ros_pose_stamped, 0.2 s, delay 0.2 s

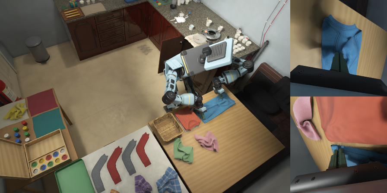R 549 -166 786, 68 8 -73, -73 -7 -68, 4. L 437 137 796, 50 25 -83, 87 -8 49, 2. Base. Camera 1033 -1070 2361, -50 27 -83, 44 90 3
right_pose: {position: {x: 0.5492, y: -0.1657, z: 0.7862}, orientation: {x: -0.691, y: 0.624, z: -0.242, w: 0.274}}
right_gripper: {position: 0.0037}
left_pose: {position: {x: 0.4366, y: 0.1373, z: 0.7960}, orientation: {x: 0.682, y: 0.671, z: 0.275, w: 0.089}}
left_gripper: {position: 0.0020}
base: {forward: 0.0000, left: 0.0000, turn_left: 0.000}

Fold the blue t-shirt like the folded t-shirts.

right_pose: {position: {x: 0.5458, y: -0.1664, z: 0.7861}, orientation: {x: -0.690, y: 0.625, z: -0.243, w: 0.274}}
right_gripper: {position: 0.0057}
left_pose: {position: {x: 0.4279, y: 0.1368, z: 0.7930}, orientation: {x: 0.682, y: 0.666, z: 0.285, w: 0.100}}
left_gripper: {position: 0.0044}
base: {forward: 0.0001, left: 0.0000, turn_left: 0.000}
